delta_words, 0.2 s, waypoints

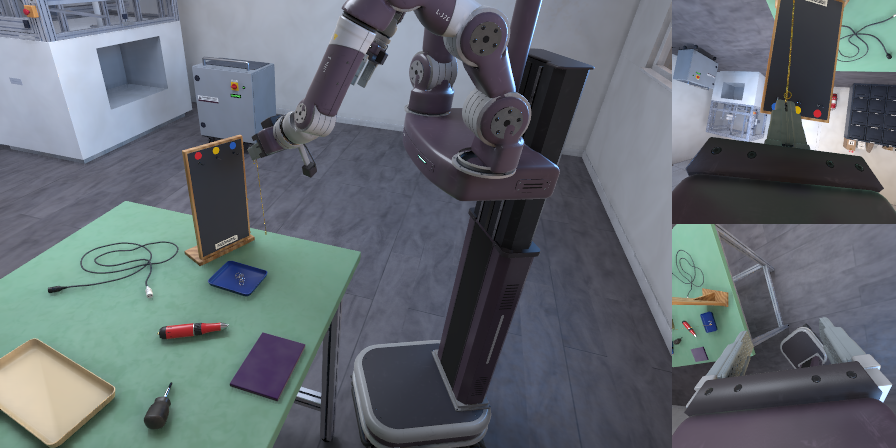R 80 320 1377, -42 90 -10, 38 28 88, 94. L -169 380 916, -63 56 54, -66 0 -75, 2. Base. Camera 693, 2 53 85, 100 -4 0

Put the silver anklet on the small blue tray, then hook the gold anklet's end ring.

R right 0 L left 17 up 1 away 22 cw 1 tipleft 1 open 4 B500500500
